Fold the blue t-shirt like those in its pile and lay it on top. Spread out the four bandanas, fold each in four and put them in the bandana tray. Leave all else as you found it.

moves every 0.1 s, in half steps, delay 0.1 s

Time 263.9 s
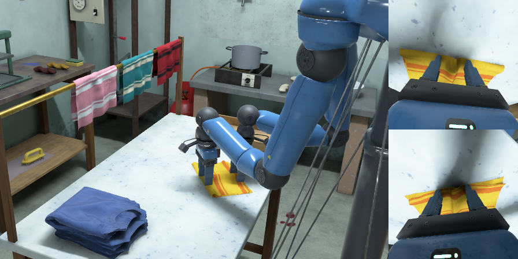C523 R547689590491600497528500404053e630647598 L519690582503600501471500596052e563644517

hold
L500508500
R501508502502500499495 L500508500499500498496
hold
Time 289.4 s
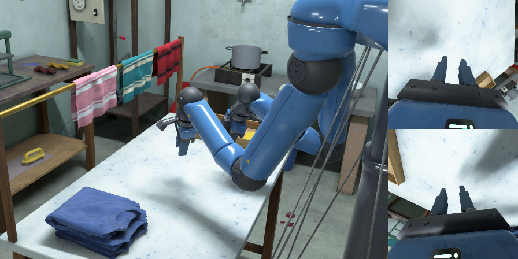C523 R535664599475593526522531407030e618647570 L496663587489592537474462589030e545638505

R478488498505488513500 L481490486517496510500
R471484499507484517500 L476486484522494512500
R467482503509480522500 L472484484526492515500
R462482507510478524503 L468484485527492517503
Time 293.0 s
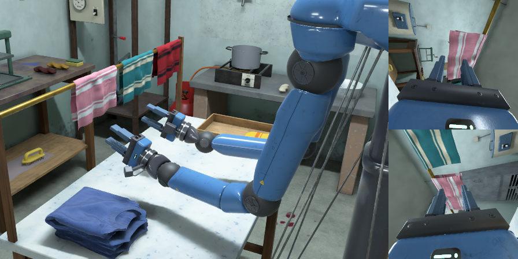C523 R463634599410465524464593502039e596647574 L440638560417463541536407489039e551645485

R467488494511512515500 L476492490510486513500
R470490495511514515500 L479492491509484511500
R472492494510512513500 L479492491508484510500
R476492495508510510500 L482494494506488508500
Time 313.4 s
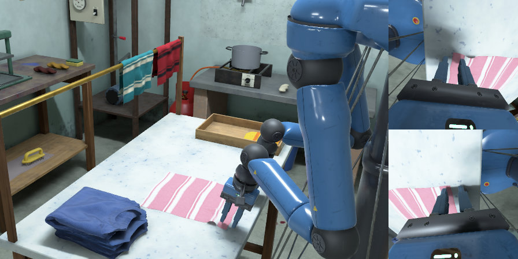C523 R555687564480598508590522463026e643640582 L536687516480598508410478537027e583640440

R518488492498500490500 L517488493496500491500
R509480496500500496515 L509480496498500494515
R500474500499500498500 L502476499
R494474502 L496474502
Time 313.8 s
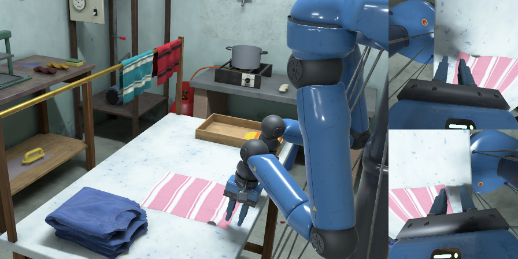C523 R559684563485599506591516463040e643640583 L539683514485599506409484538032e583640441

R496484502499500498500 L494482502
R498494501
hold
hold
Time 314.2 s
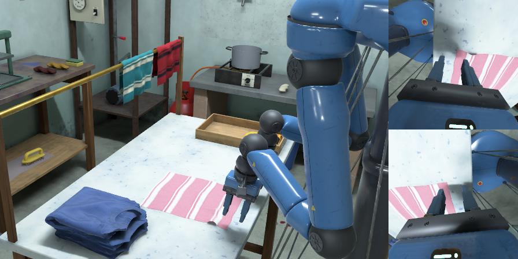C523 R558681563486599506591515462041e641641581 L538680515486599506409484538042e583641443

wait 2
R476488510500498500512 L478488509500498500512
R450478521500498500519 L454478519500498500518
R437480526 L441480525499498498500
R435486527500498500521 L437486526499498498521
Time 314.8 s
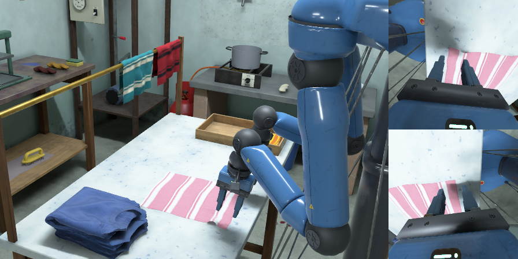C523 R551678566486599505592515463047e636643577 L532677517486599506408484537042e582643448

R439494525 L443494524
R445500523499498498500 L448500521499498498503
R448504521498498494500 L450504521498498496500
R446506522497498493503 L450506521498498494500
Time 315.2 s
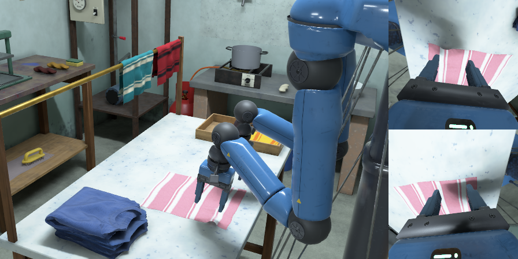C523 R537677571487599504593513465062e622646573 L519677523488599505408487536065e576646462

R445510525497498493500 L450510521496498491500
R445516525496498491500 L450516521497498488500
R451518523495498489500 L456518520498498490500
R460518519496498491500 L462518518498498490500
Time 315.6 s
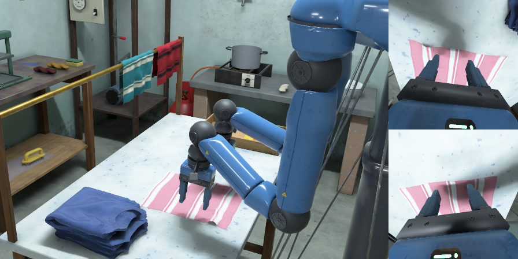C523 R524680577496600500594504466065e602647572 L507680528496600503406496534065e564647475

R470514512495498493500 L472514511499498492500
R480510508496498495500 L482510508498498494500
R490506506499500498500 L491506504
hold
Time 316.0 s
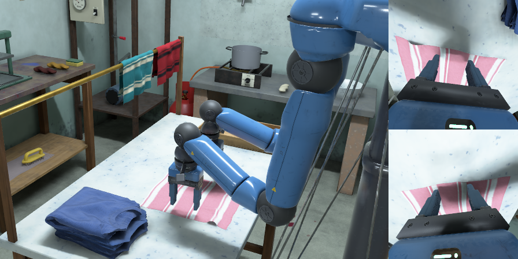C523 R519683580500600498594499467065e596647573 L502683530501600501406501533065e559647479

hold
hold
hold
R499502498 L500502500
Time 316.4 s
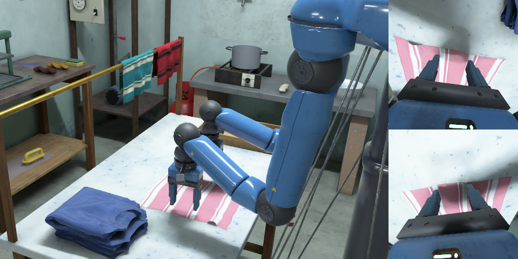C523 R519683580500600498594500467065e596647573 L502683530501600501406501533065e559647479

R499506498 L500506500
R499510498500498500500 L501512497
R499514498 L502514495
R498516496 L502518495
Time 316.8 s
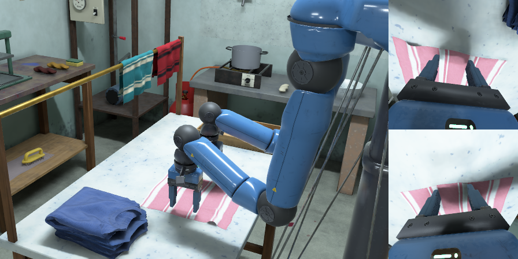C523 R519685579500600498595500468065e596647573 L502685530501600501406501533065e560647479

R498518496 L500520496503500501500
R498518496500498500500 L500518496
R498514496 L501514497
R499510498 L502510499
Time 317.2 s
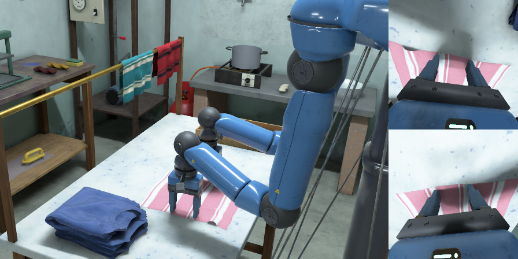C523 R518689578500600498595499468065e597647573 L502689529501600502406500533065e562647477

R498508501 L502508499
hold
R500506500
hold
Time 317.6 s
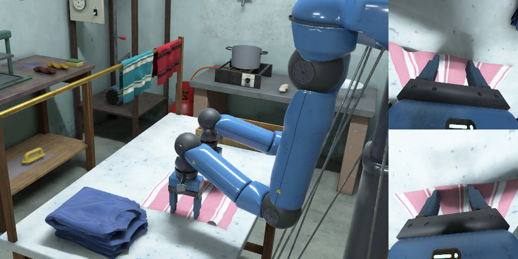C523 R518689578499600498595500468065e597647573 L502690528500600502406500533064e562647477

hold
R500506500500500500495 L500506500500500500495
hold
R500506500500500500494
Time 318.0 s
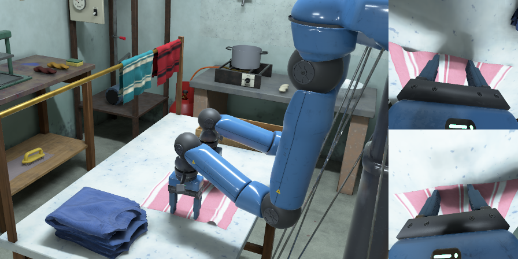C523 R518689578499600499595500468065e597647573 L502690529501600502406500533064e562647477

hold
hold
hold
R498506501500500500495 L500506500500500500494
hold
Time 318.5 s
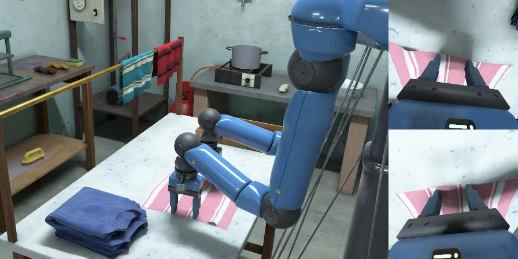C523 R518689578499600499595500468054e597647573 L502690528501600502406500533054e562647477

R500506500
hold
R500506500500498500494 L500506500500500500495
hold
hold
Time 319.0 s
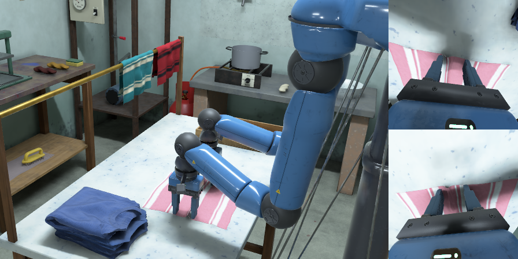C523 R518689578499600499595500469048e597647573 L503690528500600502406500533049e562647477

hold
R500506500498500501495 L497506499500500500494
hold
L500506500
hold
R498506501499500498494 L500506500502500499495
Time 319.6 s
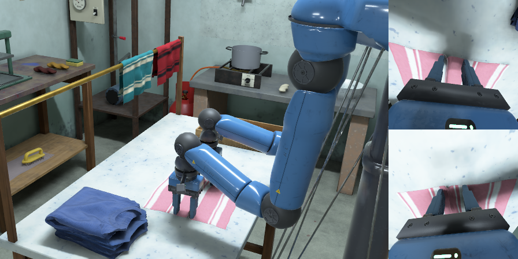C523 R518689578499600498595500469044e597647573 L502690528500600501406500533043e562647477

hold
hold
R500506500
R500506500500500500494 L498506501500500500494
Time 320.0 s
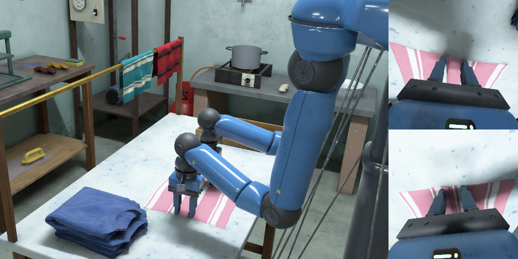C523 R518689578500600498595500469038e596647573 L503690528501600502406500533038e562647477

hold
hold
R500506500500500500495 L500506500500500500494
hold
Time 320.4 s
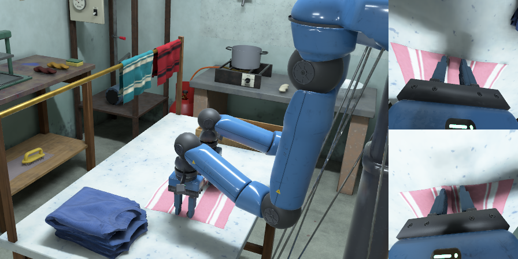C523 R518689578499600499595500469027e597647573 L502690528501600502406500533027e562647477

hold
hold
R500506500497500499494 L500506500500500500495
hold
R500506500500500500500
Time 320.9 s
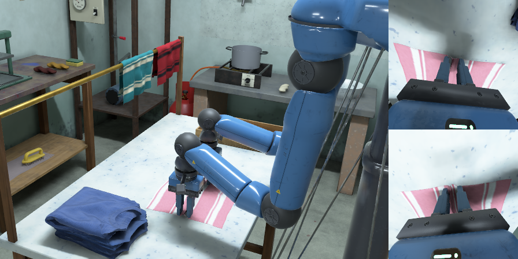C523 R518689578499600498595500469021e596647573 L502690528500600502406500533021e562647477

R500506500500500500494 L500506500500500500494
hold
R500506500500500500495 L498506501500500500494
hold
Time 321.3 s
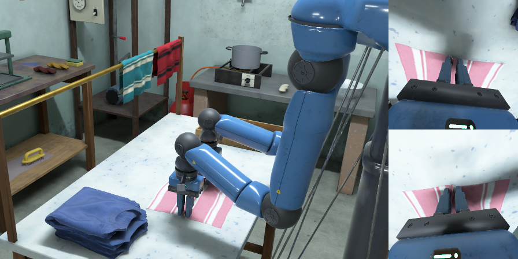C523 R518689578499600498595500469015e597647573 L503690528500600502406500533016e562647477

hold
R500506500499500498496 L500506500502500499497
hold
R500506500500500500503 L500506500500500500504
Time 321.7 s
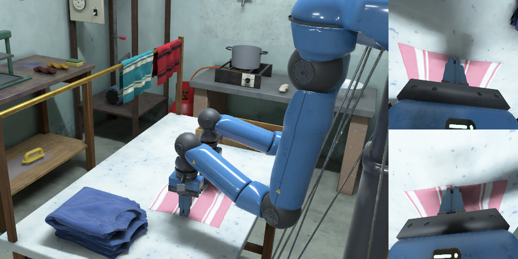C523 R518689578499600499595500469005e596647573 L502690528500600502406500533003e562647477

R500506500500500500495 L500506500500500500495
hold
hold
hold
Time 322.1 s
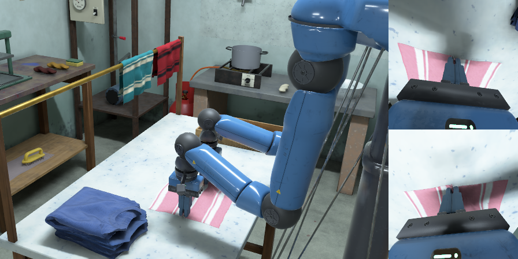C523 R518689578499600499595500469005e596647573 L502690529500600502406499533005e562647477

hold
hold
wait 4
R500496500 L500498500
R500486500501500502500 L500486500499498503500
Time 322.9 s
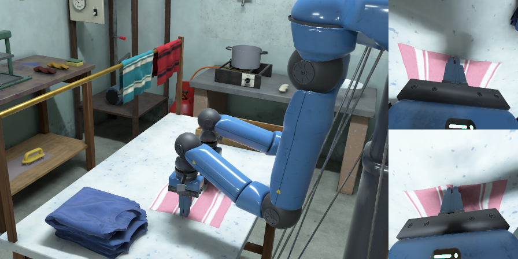C523 R518689578499600499595500469002e596647573 L502690528500600502406499533003e562647477

R496470500502498504500 L497470499500496504500
R496458500504496505500 L497456499500494506500
R491450499505494507500 L497448499501492508500
R485446500505492511500 L497446499501490513500
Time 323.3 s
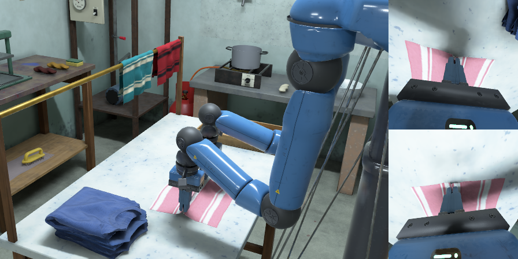C523 R517683578497600501595503470002e596647573 L502684528497600502405496531003e562647477

R477444501506490515500 L493444499502488516500
R471444503506488519500 L493446499506486519500
R465448504504486520500 L490450498507486521500
R462454503504484520500 L490454498507486521500
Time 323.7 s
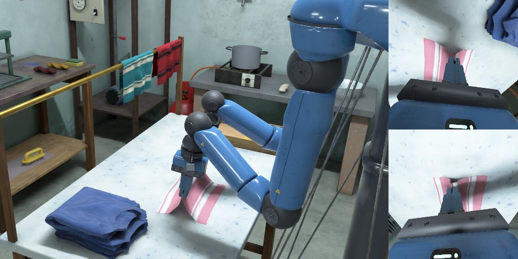C523 R513671579485599504596515478002e594646572 L501671528485599504404484521003e563647476

R460462502501482519500 L490460498504484520500
R458468502501482517500 L488468498503482518500
R456472503500482515500 L487472501502482516500
R453472502499482513500 L487474501502482514500
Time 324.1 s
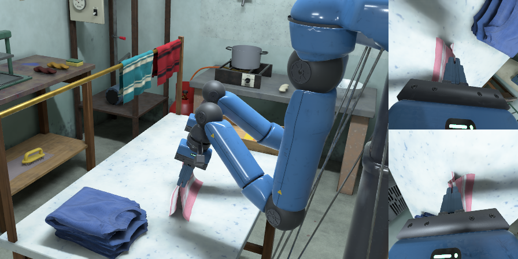C523 R502661579470595502595530493002e588645573 L498661528468594504406467507003e564647476

R451476501499480513500 L487476501501480513500
R447478498499478513500 L486478502501478513500
R445480499499478513500 L484480502502476514500
R443482498499478513500 L484484502501476513500
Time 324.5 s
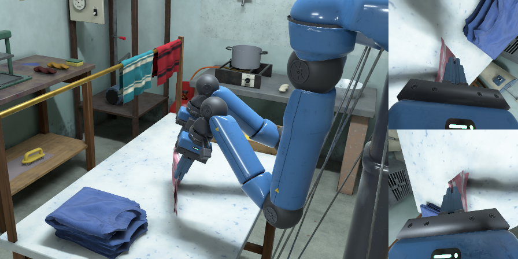C523 R491656579461592496592539507002e581643575 L495656528458591499410458492003e562647478

R445488497500478511500 L486488502500478511500
R452492498499482509500 L488492503499482509500
R465496499500486506500 L490496502500486506500
R476498499500490504500 L494500500502488504500
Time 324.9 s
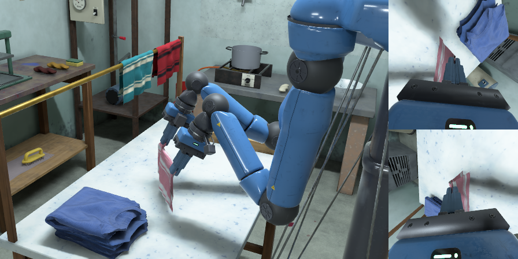C523 R479654579455589489586546521002e574641576 L492654529452587492416451478003e561647481

R492504501499494503500 L501504502
R505508502 L510508502497498499500
R517512504501500502500 L517514504
R524516505 L522518506497500499500
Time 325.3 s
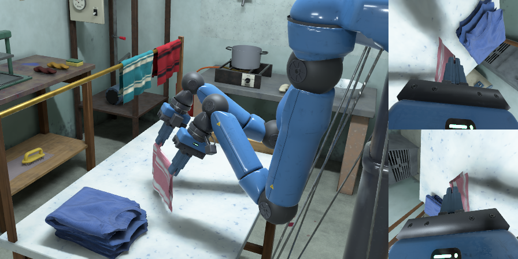C523 R478655579454588487585547524002e576641577 L493655529452587490417451475003e561647480

R528522506 L527520508
R531522507 L532522509498500496500
R532520510 L534520508
R535520511 L534520508
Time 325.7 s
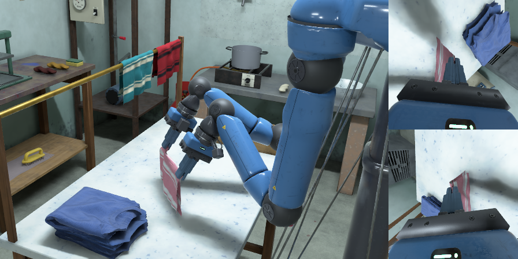C523 R484659580454588487585548524002e581643576 L498659531452587489416451475003e563647479

R534522510 L534522510499500498500
R534522508 L534522510
R532522509 L532522509
R532524509 L532524509
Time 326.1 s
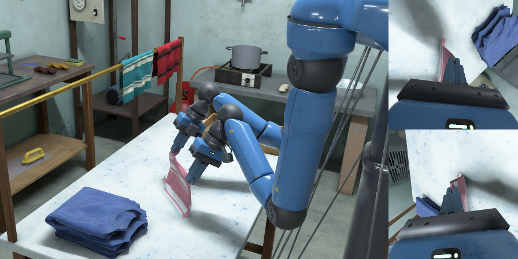C523 R491664583454588487585548524002e590645576 L505664533453588488416452476003e565647476

R532524509 L532524509499500498500
R530524509 L530524509
R530526509 L530526509
R532526509501500497500 L531526507499500498500
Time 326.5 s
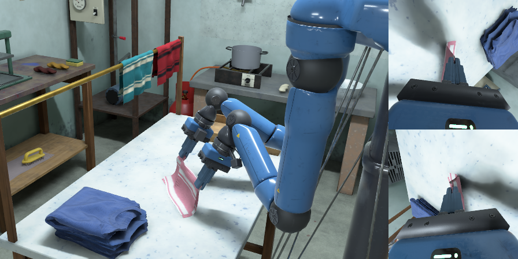C523 R498669585454588487585548524002e598647574 L512669535454588488415452476003e567647473

R529526507 L531526507500500496500
R529526507501500497500 L530526509503500492500
R532528509501500493500 L530526509504500490500
R530526509503500492500 L529526507506500484500
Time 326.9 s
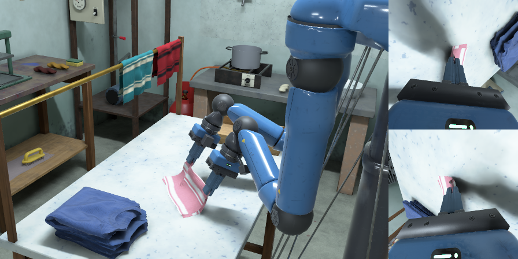C523 R506676587456589488586545524002e605647573 L520676537458590488414456476003e568647471

R529526507502500490500 L529526507508500482500
R529524507502500490500 L529524507508500484500
R532524509502500490500 L532524509508502484500
R534522508500500489500 L532522510508500484500
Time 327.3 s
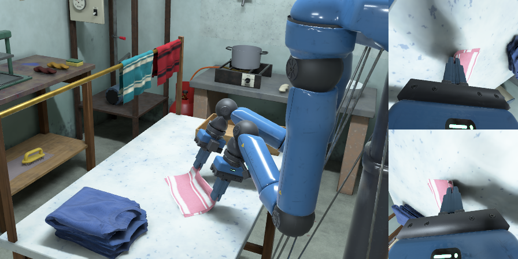C523 R512681588462592490588540525002e608647572 L526681538468594493409467474003e568647469

R532516509498500490500 L530516509507500486500
R527514508496500491500 L526512506508500488500
R519510505497498493500 L521510504507500491500
R512506504500498494500 L514508503504500494500
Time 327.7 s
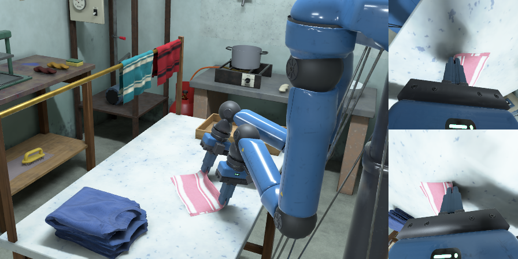C523 R519685590469594488591533524002e611647571 L533685540478598499406478473003e569647467

R507504501
L503500501
hold
hold
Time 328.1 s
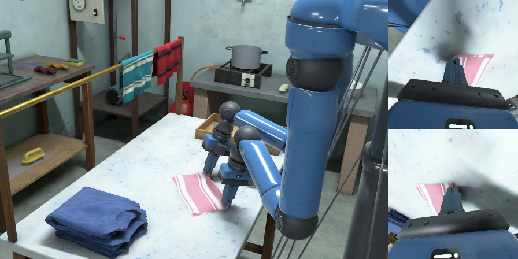C523 R520686591471595488592531525002e611647571 L534686541480598500406481472003e569647466

R500498500502500499512 L498498501501500497512
R501498502503500497522 L500500500501500493521
R503500501502500495500 L503500501
R507500501502500495524 L505500502500500496524
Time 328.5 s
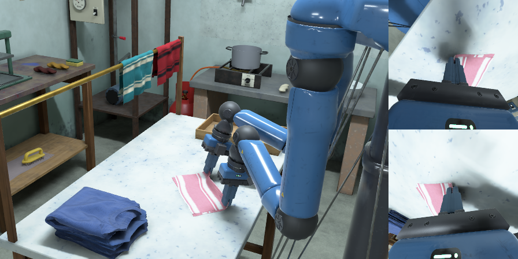C523 R520686591472595489592530525002e610647571 L535686541483599501405484472003e569647466

R510500502502500495500 L510500502501502493500
R514500503501500493500 L514500503502502490500
R522500506504500488500 L521498504504500488500
R527498508504498483500 L526498506505500485500
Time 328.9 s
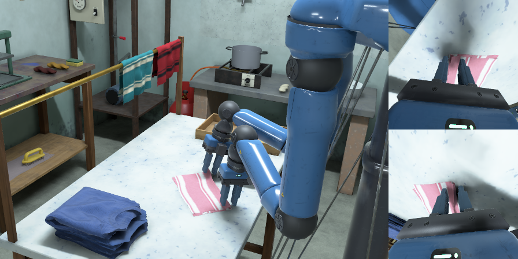C523 R523686591477597490593525525026e610647571 L537686541488599502404489473027e569647467

R527498508504498483500 L529500507505500485500
R527496508504500488505 L527496508504502488505
R522488506501504493500 L518488506502504495500
R517480504499506498512 L505480502503506501512
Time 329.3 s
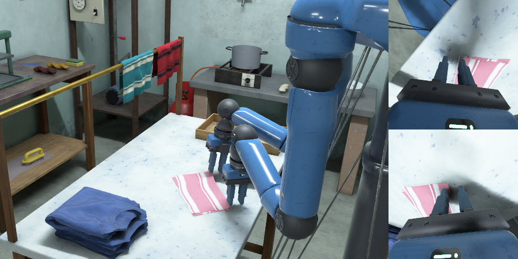C523 R529686593488599493596513526026e609647571 L543686543499600506403500474027e569647467

R512478502496512502500 L496476500502510506500
R508480499496516502500 L490480498500514506500
R506488498 L493488499500510504500
hold
